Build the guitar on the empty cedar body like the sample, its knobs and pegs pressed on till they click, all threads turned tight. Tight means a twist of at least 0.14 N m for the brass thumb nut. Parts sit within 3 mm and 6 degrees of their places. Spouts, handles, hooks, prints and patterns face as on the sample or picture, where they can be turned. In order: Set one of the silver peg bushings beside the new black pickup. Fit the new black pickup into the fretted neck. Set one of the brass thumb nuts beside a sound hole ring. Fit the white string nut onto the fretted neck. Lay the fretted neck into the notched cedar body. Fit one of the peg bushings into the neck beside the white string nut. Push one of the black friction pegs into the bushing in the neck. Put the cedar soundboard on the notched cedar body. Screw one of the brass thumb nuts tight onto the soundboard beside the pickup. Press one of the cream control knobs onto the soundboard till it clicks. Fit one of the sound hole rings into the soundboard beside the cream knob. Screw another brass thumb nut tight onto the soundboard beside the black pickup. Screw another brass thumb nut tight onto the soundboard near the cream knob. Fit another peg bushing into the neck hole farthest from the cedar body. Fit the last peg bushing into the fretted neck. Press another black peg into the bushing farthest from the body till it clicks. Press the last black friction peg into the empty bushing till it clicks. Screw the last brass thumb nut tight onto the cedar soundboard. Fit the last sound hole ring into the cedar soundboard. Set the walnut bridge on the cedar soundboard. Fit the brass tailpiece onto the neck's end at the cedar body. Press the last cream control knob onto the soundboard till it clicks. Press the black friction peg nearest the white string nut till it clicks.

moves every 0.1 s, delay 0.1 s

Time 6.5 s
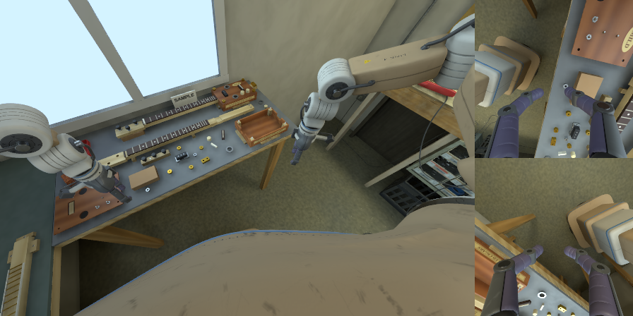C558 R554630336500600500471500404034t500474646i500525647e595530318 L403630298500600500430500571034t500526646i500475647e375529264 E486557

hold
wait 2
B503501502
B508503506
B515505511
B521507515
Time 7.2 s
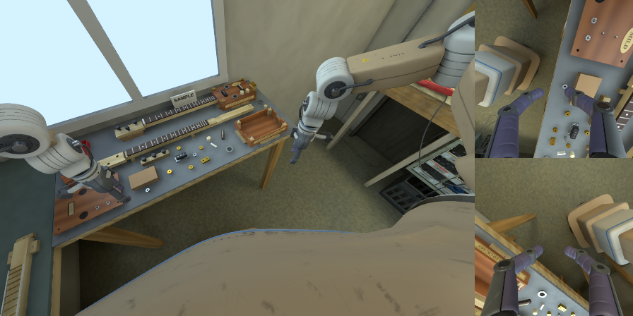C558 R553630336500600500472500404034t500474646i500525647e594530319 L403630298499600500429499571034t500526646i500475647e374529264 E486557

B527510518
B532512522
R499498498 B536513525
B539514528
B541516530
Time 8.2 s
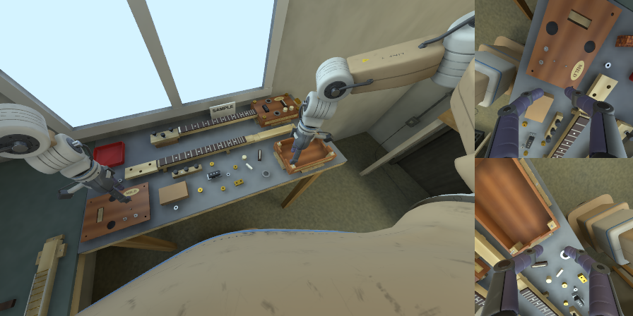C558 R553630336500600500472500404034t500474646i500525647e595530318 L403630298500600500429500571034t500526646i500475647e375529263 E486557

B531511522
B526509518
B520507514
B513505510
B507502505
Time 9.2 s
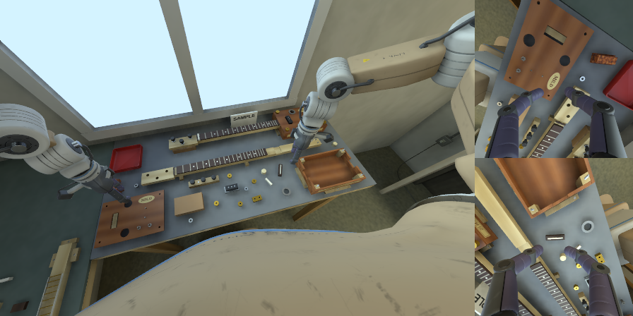C558 R553630336500600500472500404034t500474646i500525647e595530319 L403630298500600500429500571034t500526646i500475647e375529263 E486557

hold
hold
R499499498
R494500496
R488502492500499500500t500501500i500499500
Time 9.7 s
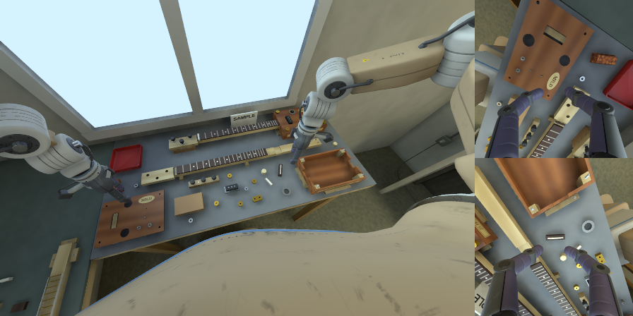C558 R553630336500600500472500404034t500474646i500525647e595530319 L403630298500600500429500571034t500526646i500475647e375529263 E486557

R480505488500497500500t500509497i500487496
R472507485500495500500t500503500i500497500
R465509481500494500500t500511497i500484495
R459510477500493500500t500498501i500504501
R456512475500492500500
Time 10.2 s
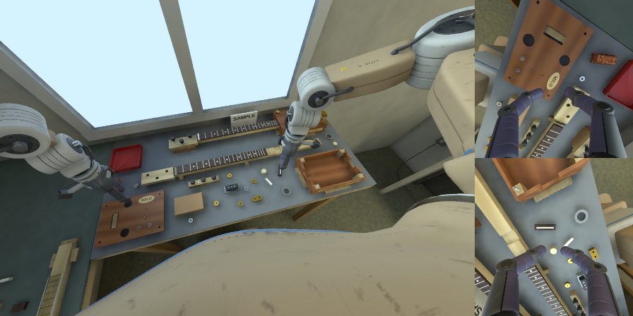C558 R541634330500600500478500402021t500480645i500517645e585533322 L403630298500600500429500571034t500526646i500475647e375529263 E486557

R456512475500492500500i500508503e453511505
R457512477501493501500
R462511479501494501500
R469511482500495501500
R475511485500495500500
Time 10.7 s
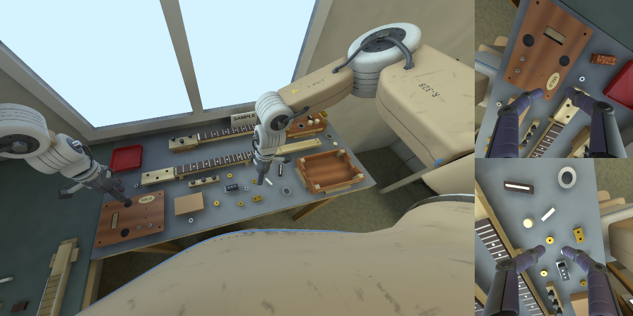C558 R518641318500600500491500400027t500478646i500522647e562540324 L403630298500600500429500571034t500526646i500475647e375529263 E486557

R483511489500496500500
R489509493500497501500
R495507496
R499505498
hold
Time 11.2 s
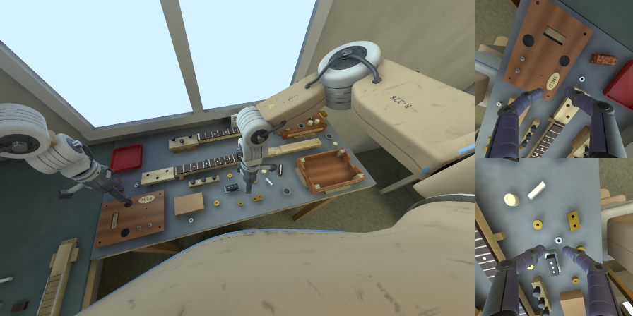C558 R509646313500600500497500400027t500478646i500522647e552545323 L403630298500600500429500571034t500526646i500475647e375529263 E486557

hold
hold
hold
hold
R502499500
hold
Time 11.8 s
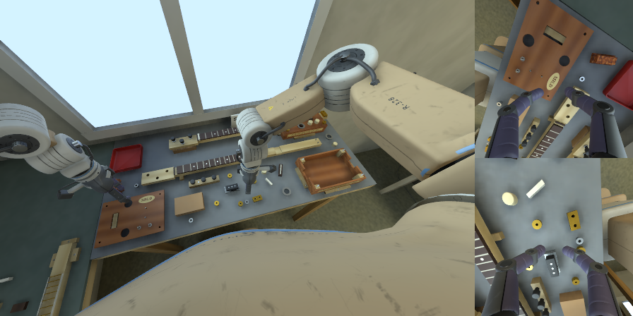C558 R509647313500600500497500400027t500478646i500522647e552545323 L403630298500600500429500571034t500526646i500475647e375529263 E486557

hold
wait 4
R501500492
R501501484
R501502477
R500503474
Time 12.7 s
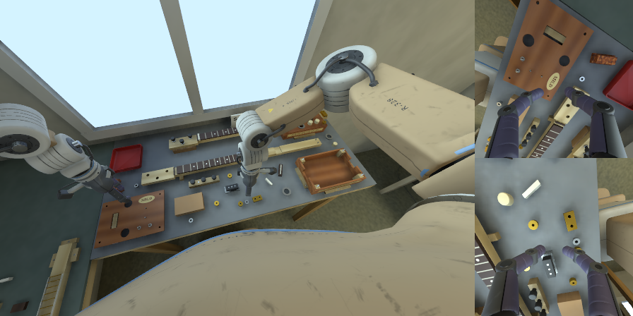C558 R509648310500600500497500400027t500478646i500522647e551546322 L403630298500600500429500571034t500526646i500475647e375529263 E486557

R500507475
R501510479e490508496
R502513486e492509496
R501515493e495512496
R501513498500500500500
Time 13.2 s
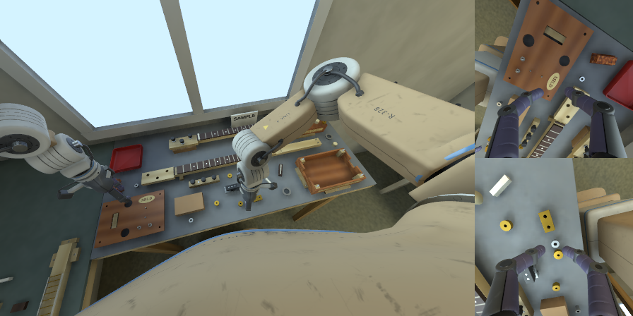C558 R509652299500600500497500400027t500478646i500522647e547551321 L403630298500600500429500571034t500526646i500475647e375529263 E486557

R501510499t500504500i500494499
R501507499
R501505499t500504500i500494500
Rt500504500i500495500
Rt500504500i500496500
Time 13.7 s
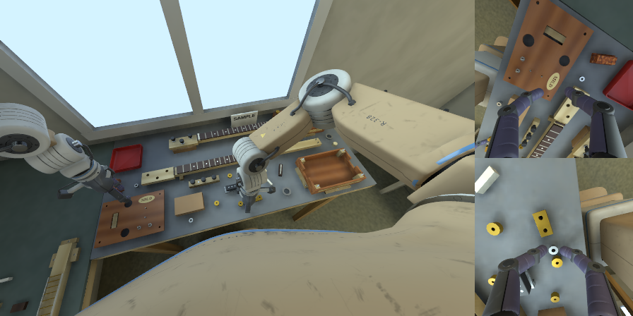C558 R509658299500600500497500400018t500482646i500517646e546555319 L403630298500600500429500571034t500526646i500475647e375529263 E486557

Rt500504500i500495500
Rt500501500i500498500
Rt500504498i500492497
Rt500508497i500487494
Rt500510496i500484493
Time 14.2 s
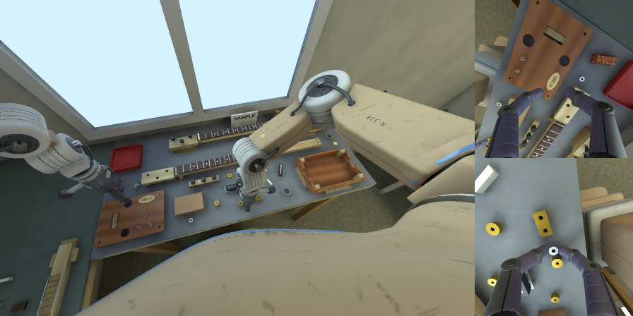C558 R509658299500600500497500400013t500484646i500514647e546555319 L403630298500600500429500571034t500526646i500475647e375529263 E486557

hold
Rt500510496
R501493501
R501488505
R499486514
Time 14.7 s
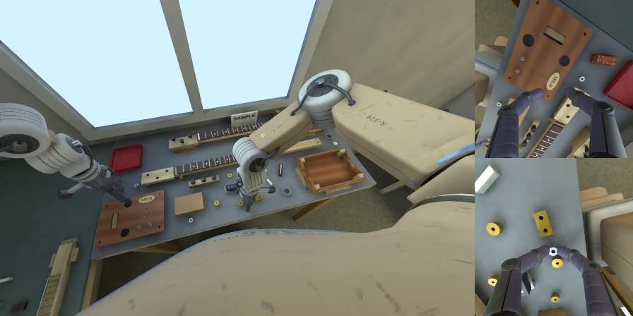C558 R509656299500600500497500400010t500485645i500512646e547554320 L403630298500600500429500571034t500526646i500475647e375529263 E486557

R498487523
R497490530
R496494532
R496497532
R497500528
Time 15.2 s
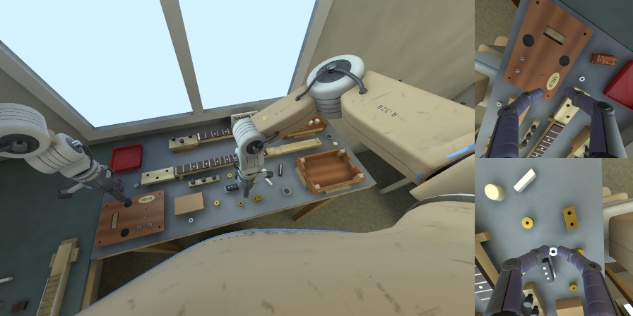C558 R507652314500600500497500400010t500485645i500512646e549549321 L403630298500600500429500571034t500526646i500475647e375529263 E486557

R498502525
R499503523
R499505518
R499507514
R499508509
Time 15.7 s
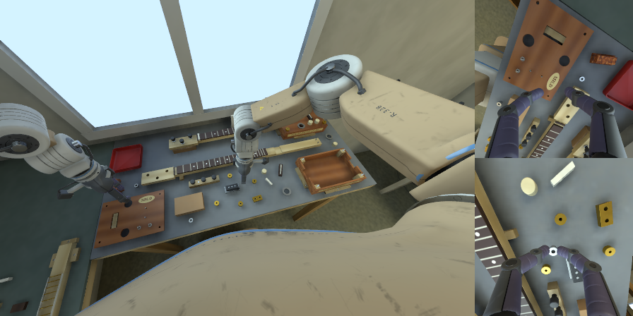C558 R505654325500600500497500400010t500485645i500512646e548550321 L403630298500600500429500571034t500526646i500475647e375529263 E486557

R500508505
R501506502
R501504500
hold
hold
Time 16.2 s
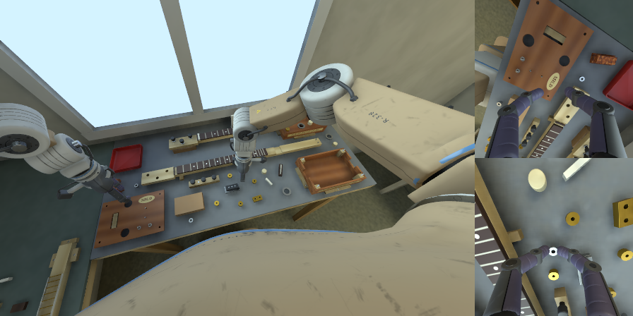C558 R505658328500600500497500400010t500485645i500512646e546553320 L403630298500600500429500571034t500526646i500475647e375529263 E486557

R502499499
hold
hold
hold
Rt500505498i500493497
R501498499t500499500i500499500
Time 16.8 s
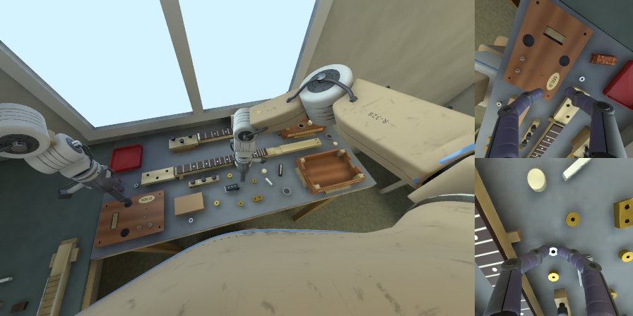C558 R505658328500600500497500400010t500485645i500512646e546553320 L403630298500600500429500571034t500526646i500475647e375529263 E486557

Rt500498500i500502500
Rt500496500i500504500
hold
hold
Ri500503500
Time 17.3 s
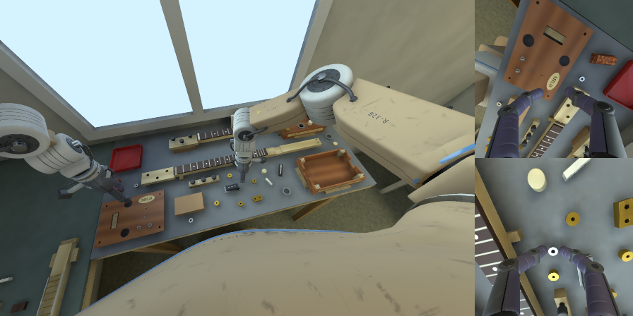C558 R505658328500600500497500400018t500481646i500516646e546553320 L403630298500600500429500571034t500526646i500475647e375529263 E486557

Ri500503500
Rt500499500
hold
R501495499
R501489499
R501484499500505500500t500487500i500513500
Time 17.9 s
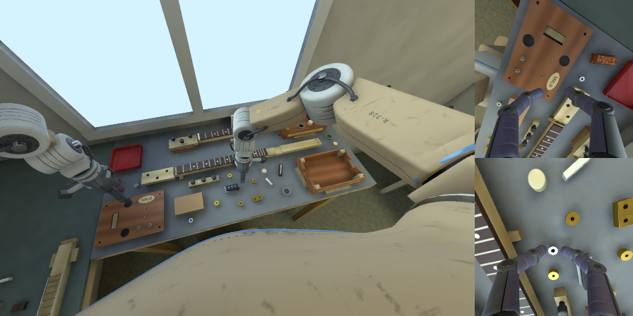C558 R505657328500600500497500400022t500480646i500519646e546552320 L403630298500600500429500571034t500526646i500475647e375529263 E486557

R500481498500515500500t500477500i500524500
R499479496500523500500t500479500e503490502
R498479493500529500500i500514500e500492502
R496482491500532500500i500506500
R493485488499533500500
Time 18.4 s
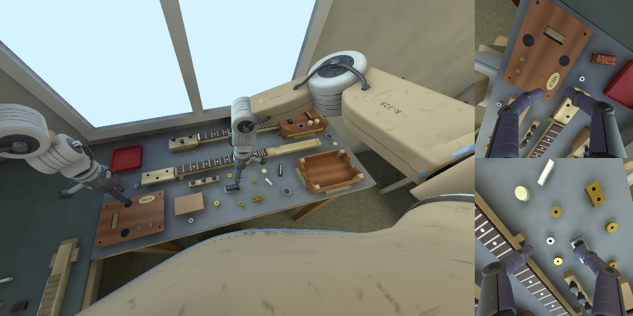C558 R503647327500600501462500408068t500457646i500541646e548547321 L403630298500600500429500571034t500526646i500475647e375529263 E486557

R491489486499534500500
R490493484500534500500
R489497483500533500500
R489499483500532500500
R491500485500530500500e487505495
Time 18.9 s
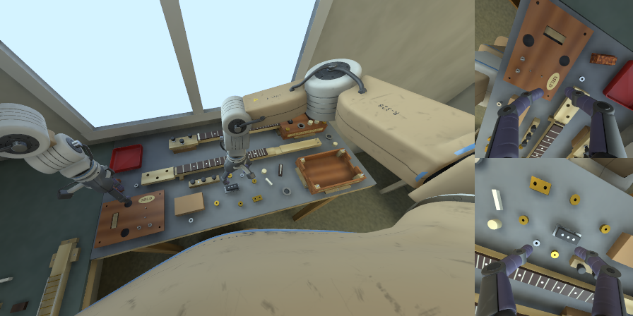C558 R498644319500600500415500447069t500457646i500543646e546550320 L403630298500600500429500571034t500526646i500475647e375529263 E486557

R492501487500525500500e488498496
R495501491500517500500e491499497
R497501494e496500498
R500501497
R501500498500500500500
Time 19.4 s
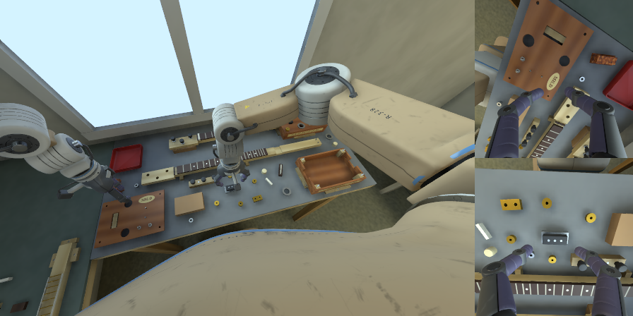C558 R494645314500600500403500476069t500457646i500543646e541551319 L403630298500600500429500571034t500526646i500475647e376529263 E486557

hold
hold
R502499499
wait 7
R501505498
R500512497
R500515498
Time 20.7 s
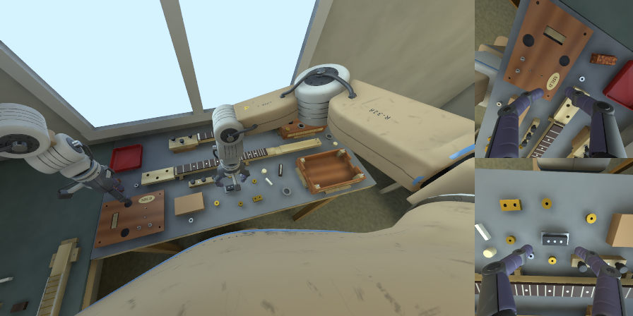C558 R494647314500600500403500476069t500457646i500543646e540553318 L403630298500600500429500571034t500526646i500475647e375529263 E486557

R500515499
R502512499
R502510498t500505500i500495500
R501507499
R501505499t500505500i500495500
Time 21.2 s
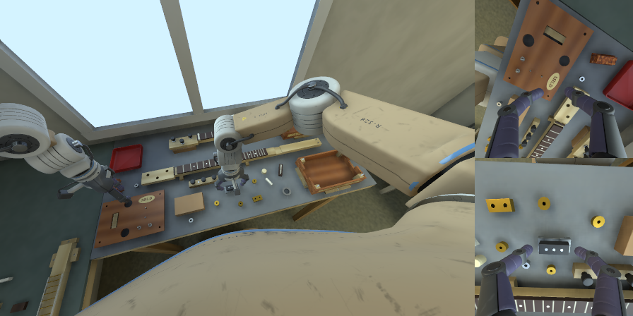C558 R494654314500600500403500476068t500457646i500542646e540557316 L403630298500600500429500571034t500526646i500475647e376529263 E486557

Rt500505500i500495500
Rt500505500i500495500
Rt500505500i500495500
Rt500505500i500495500
Rt500505500i500495500
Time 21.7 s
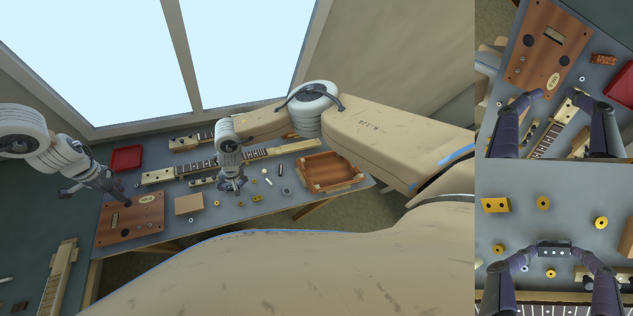C558 R494655314500600500403500476050t500467646i500534647e539558316 L403630298500600500429500571034t500526646i500475647e376529263 E486557

Rt500501500i500499500
Rt500506499i500489498
Rt500512497i500480495
R501498499t500517495i500474492
R502492499i500476493
R502483500500498500500t500518495i500475493
R505474502500491500500
R509468506500483500500
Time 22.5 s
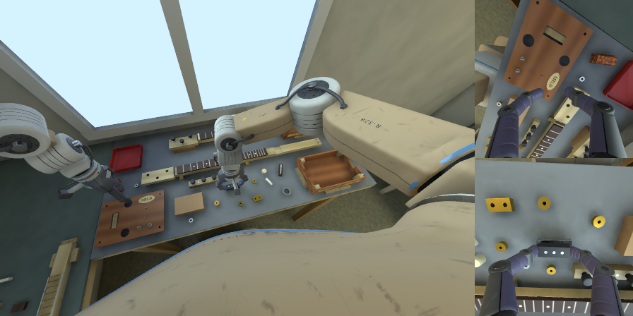C558 R494652314500600500403500475046t500469646i500531646e540556317 L403630298500600500429500571034t500526646i500475647e376529263 E486557

R518466514500475500500
R527469523500470500500
R536479531500468500500
R541490535499467500500e532481509
R543496537499466500500e531483506
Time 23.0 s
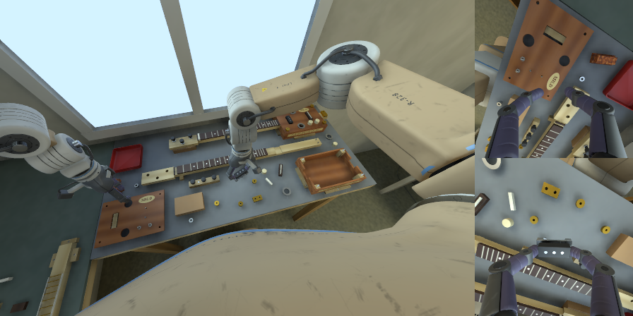C558 R504638323500600501424500435046t500469646i500531646e552543323 L403630298500600500429500571034t500526646i500475647e376529263 E486557

R542498537500466500500
R542499536501466500500
R542499536501466499500
R538499533500469499500
R536500531500471500500
